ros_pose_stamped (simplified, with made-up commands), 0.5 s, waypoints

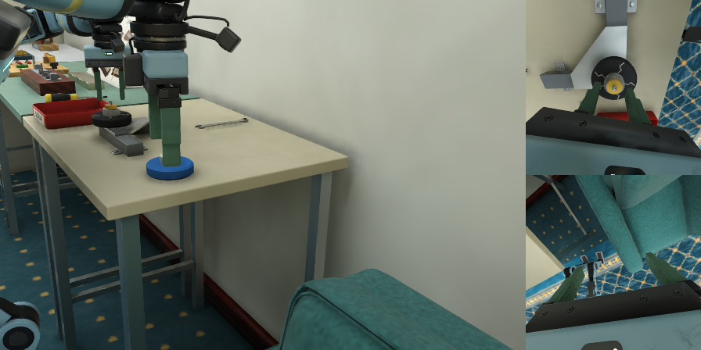R 394 -392 186, 0 0 -100, 0 -100 0, 110. L 360 300 110, 0 0 -100, -100 -1 0, 44. Base. Camera 304 -1033 380, 31 88 -35, 95 -32 3
right_pose: {position: {x: 0.3936, y: -0.3916, z: 0.1857}, orientation: {x: 1.000, y: 0.000, z: 0.000, w: 0.000}}
right_gripper: {position: 0.1100}
left_pose: {position: {x: 0.3605, y: 0.3001, z: 0.1104}, orientation: {x: -0.710, y: 0.705, z: 0.003, w: 0.001}}
left_gripper: {position: 0.0442}
base: {forward: 0.0000, left: 0.0000, turn_left: 0.000}

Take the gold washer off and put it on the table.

right_pose: {position: {x: 0.3935, y: -0.3915, z: 0.1857}, orientation: {x: 1.000, y: 0.000, z: 0.000, w: 0.000}}
left_pose: {position: {x: 0.3603, y: 0.3000, z: 0.0903}, orientation: {x: -0.710, y: 0.705, z: 0.002, w: 0.000}}
